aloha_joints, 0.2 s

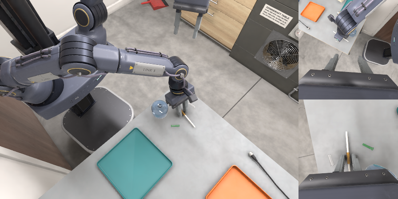R joints -38 78 2 51 -42 58 77, 586 154 15, 34 -11 -94, -30 -95 0, 21. L joints 13 11 -8 88 14 74 77, 458 311 254, 20 -47 -86, -97 -23 -9, 60. Torso joints 521. Camera 690 -184 747, -30 36 -88, 79 61 -2
[0.221, 0.190, -0.133, 1.533, 0.236, 1.287, 1.345, 0.55, -0.656, 1.361, 0.035, 0.895, -0.732, 1.015, 1.346, 0.19, 0.521]

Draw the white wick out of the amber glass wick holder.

[0.221, 0.190, -0.133, 1.533, 0.236, 1.287, 1.346, 0.55, -0.653, 1.356, 0.037, 0.902, -0.730, 1.007, 1.346, 0.15, 0.521]
